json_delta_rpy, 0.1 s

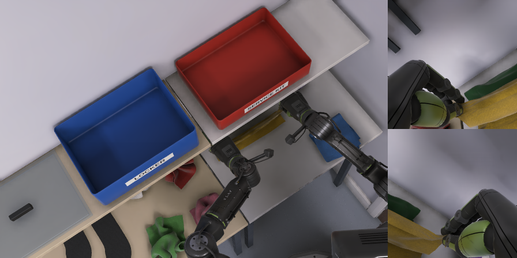R 630 -236 128, 39 -1 -92, 92 -1 39, 0, tips 13 39 125, 22 49 125, 4 50 126, -12 47 122, -27 49 109. L 633 19 128, 38 0 -93, -93 0 -38, 0, tips 16 -41 125, 24 -52 126, 5 -51 125, -13 -46 122, -28 -49 109. Base. Camera 50 321 1932, 36 -13 -92, -55 -83 -10

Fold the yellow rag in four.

{"right": {"position": {"x": -1.0, "y": -0.2, "z": 10.7}, "rotation": {"roll": 0.0, "pitch": -1.8, "yaw": 0.1}}, "left": {"position": {"x": -0.2, "y": -0.8, "z": 9.7}, "rotation": {"roll": -0.1, "pitch": -1.4, "yaw": 0.0}}}
